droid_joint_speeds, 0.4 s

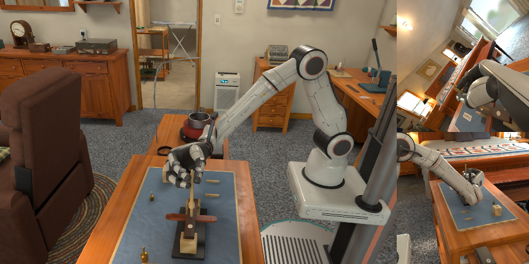R joints -14 23 113 91 83 -75, 573 402 1050, -33 94 1, 94 33 0, 4, tips 21 54 176, 34 80 178, 9 80 178, -15 60 80, -31 60 72. Torso joints 404. Camera 497 995 1508, 9 -88 -47, -99 -11 2

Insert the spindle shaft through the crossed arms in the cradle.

[0.00, 0.15, 0.01, 0.02, 0.09, -0.19, 1.00, 0.000, 0.000, 0.000, 0.000, 0.000, 0.000, 0.000, 0.000, 0.000, 0.000, 0.000, 0.000, 0.000, 0.000, 0.000, 0.000]
